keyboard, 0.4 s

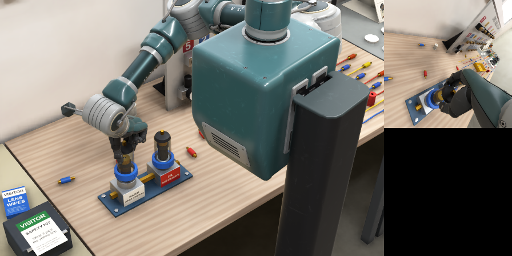R -159 976 1110, 1 100 0, 34 0 94, 36, tips 15 19 124, 24 70 125, 6 70 126, -10 43 56, -22 42 51. Base. Camera 1136, 0 63 78, 100 -1 0

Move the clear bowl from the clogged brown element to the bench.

> r59 s13 q6 x15
